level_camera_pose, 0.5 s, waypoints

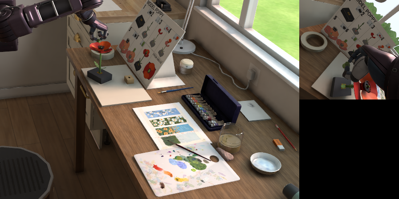R -142 841 1877, 1 100 0, 90 -1 43, 6, tips 15 25 90, 15 50 91, 6 37 56, -8 35 50, -18 34 45. Base. Camera 992, 5 51 86, 100 -10 0
R465710719501600500590499543006t500500500i500500500m500500500r500500500l500500500 B500500500

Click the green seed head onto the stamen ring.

R469700701500600500570500572000t500505497i501494497m500501498r500501498l500501498
